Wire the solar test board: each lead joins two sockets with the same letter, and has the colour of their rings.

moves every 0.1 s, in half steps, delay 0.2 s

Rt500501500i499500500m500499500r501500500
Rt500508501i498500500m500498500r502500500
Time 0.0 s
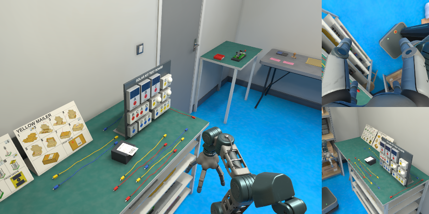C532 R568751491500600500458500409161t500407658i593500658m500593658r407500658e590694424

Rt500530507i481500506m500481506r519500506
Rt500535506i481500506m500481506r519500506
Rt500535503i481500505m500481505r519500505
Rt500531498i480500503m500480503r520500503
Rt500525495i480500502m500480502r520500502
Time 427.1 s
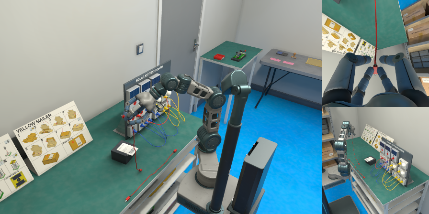C532 R472684523426563475481445419029t500471658i529500658m500519659r482500659e582674558

R560488595498522510500
R558490594500522506500
R564486592500524504500
R567482589498526504500
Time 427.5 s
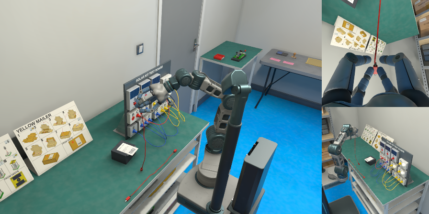C532 R484679543417554485475441423029t500471658i529500658m500519659r482500659e603674555

R569474583498526504500
R572464578500528504500
R575456570502528505500
R575452564500530504500
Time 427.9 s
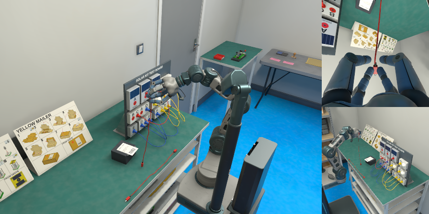C532 R498675562414551499464439429029t500471658i529500658m500519659r482500659e614675547

R575448564501532507500
R574448566501532507500
R573452570501530507500
R570460575502530505500
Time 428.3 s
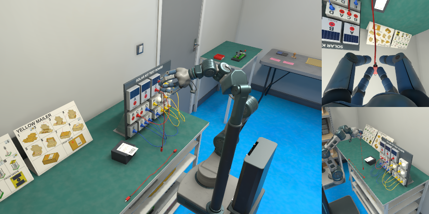C532 R514665577414547519452437438029t500471658i529500658m500519659r482500659e618675538

R566468582502532505500
R561476588503532503500
R559486592501530503500
R558498596500528500500
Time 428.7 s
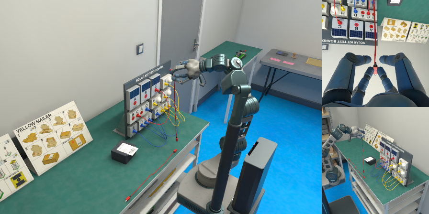C532 R529656593418543539442436449029t500471658i529500658m500519659r482500659e616674537

R557510597499526497500
R553520596496526494500
R552532593492524492500
R550544588491520490500
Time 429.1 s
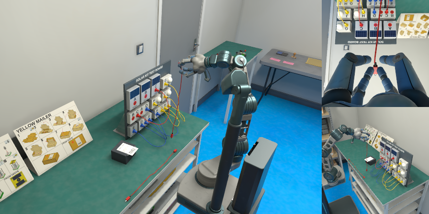C532 R542656613428543554433436462029t500471658i529500658m500519659r482500659e615673541

R548556581490516487500e503508523
R544568571489514489500e507504509
R535582551488510488500e507502488
R518594529486506486500
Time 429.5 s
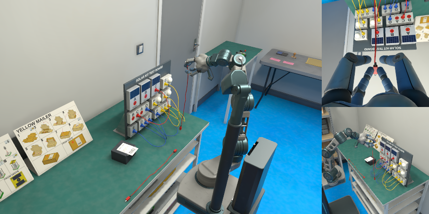C532 R553665632439551561424439476029t500471658i529500658m500519659r482500659e615674548

R492596492485502485500
R471590462485498485500
R452582443486492486500
R441578439486488486500
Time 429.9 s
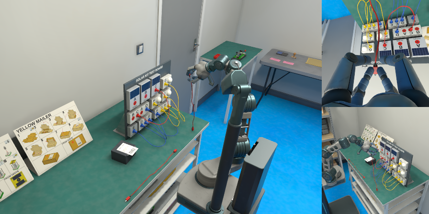C532 R557684639447562558418444485029t500471658i529500658m500519659r482500659e616674544

R435576447486486486500
R430578455488484486500
R425580471490482487500
R425582482489484489500
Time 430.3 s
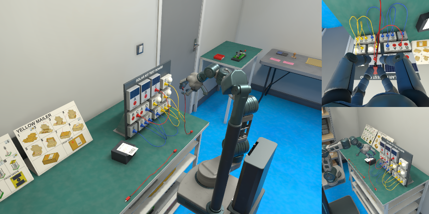C532 R546702627450572548414451484029t500471658i529500658m500519659r482500659e616673539

R422582494491486490500
R423584498495488491500
R423584498496492494500
R425582499497498497500
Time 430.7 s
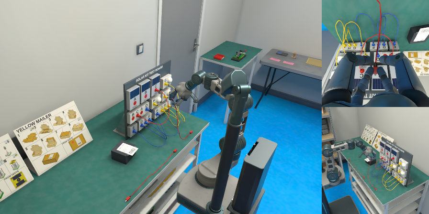C532 R530719622452580536413457477029t500471658i529500658m500519659r482500659e610673546

R424582501499504497500
R423584502498506499500e440518535
R424584511498508499500
R431580521500508500500
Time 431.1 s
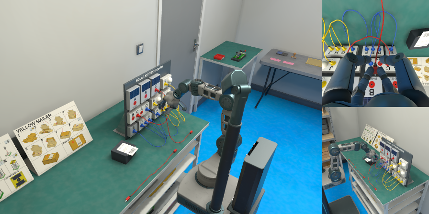C532 R514737622454582533412460476029t500471658i529500658m500519659r482500659e600674555

R433566530498504499500
R440552535497502497500
R451528534496496494500
R462514529496490494500
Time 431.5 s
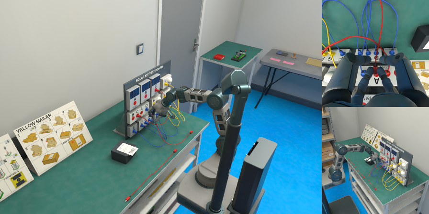C532 R499754626457584533410461480029t500471658i529500658m500519659r482500659e584680564

R477504519497492497500
R490502509499496497500
hold
hold
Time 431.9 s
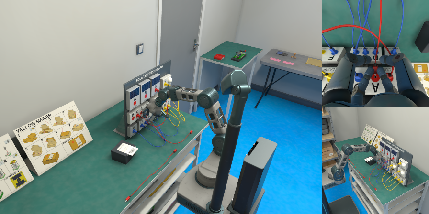C532 R491758632459586529409464477029t500471658i529500658m500519659r482500659e575684572

hold
R491498507
R480496511
R480498511
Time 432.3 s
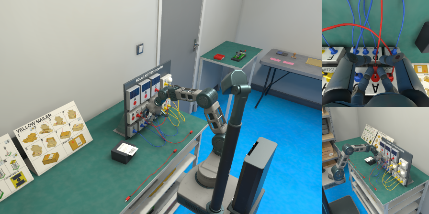C532 R491758632459587529409465477029t500471658i529500658m500519659r482500659e574684572

R487498510
R493496506501500503500
R491496505504500506500
R491496505505500509500
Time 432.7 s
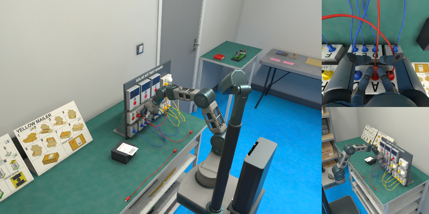C532 R487758634459587529409465477028t500471658i529500658m500519659r482500659e571685574

R491496505506500511500m500496498r503500498
R491494507508500512500m500494496r504500497
R491494507509500510500r506500496
Rm500492495r508500495
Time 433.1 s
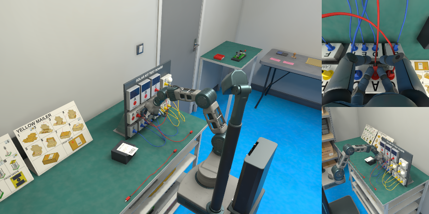C532 R487758634455584531411461476028t500471658i529500658m500519659r482500659e572685574

R489492506m500489494r511500494
Rm500487494r513500494
hold
hold
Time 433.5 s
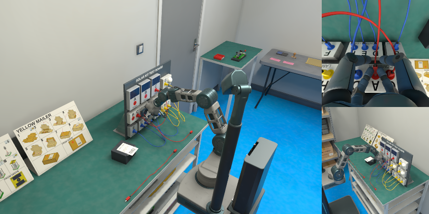C532 R487758635453582533412460475028t500471658i529500658m500518657r482500657e574684573

R489490506504500506500
R489490506507500509500
R487488505508500512500
R486486507509500515500
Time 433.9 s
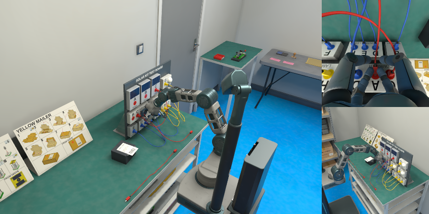C532 R487758635452581534412459475028t500471658i529500658m500518658r482500657e574684573

R484484506509500515500
R484482508510500513500
R489492506506500507500
R492496503
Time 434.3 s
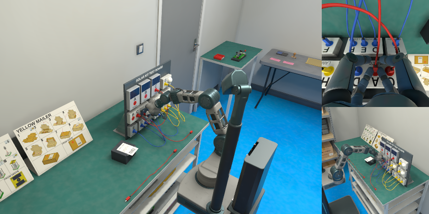C532 R486756635446575538416453473028t500471658i529500658m500518658r482500658e576684571

R493500501501498503500
R492502503
R492502503
R492502503
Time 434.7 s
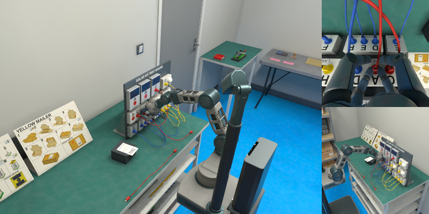C532 R485756636444573539417452471028t500471658i529500658m500518658r482500658e577684571

hold
hold
hold
hold
Rm500505500r495500500
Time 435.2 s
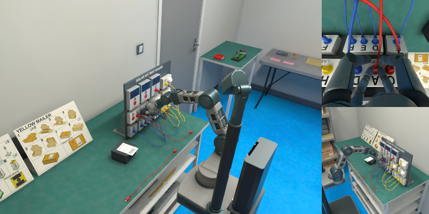C532 R485756636444573539417452471028t500471658i529500658m500518658r482500657e577684571

Rm500508500r492500500
Rm500507499r492500499
Rm500510500r491500500
Rm500511503r490500503
Rm500510504
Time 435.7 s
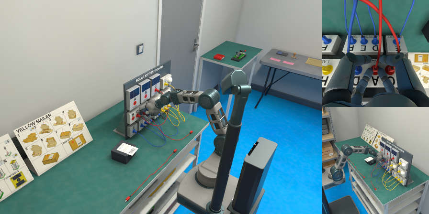C532 R485756636444573539417452471031t500471658i529500658m500521656r479500656e576684571

Rm500504503r497500503
Rm500499502r501500502
Rm500496501r505500501
Rm500495501r506500501
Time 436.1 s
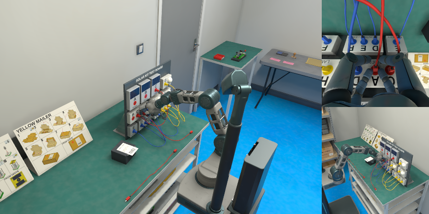C532 R485756636444573539417452471033t500471658i529500658m500523656r477500656e576684571

hold
Rm500504501r496500501
Rm500507501r493500500
R495502502502500501500m500510502r491500500
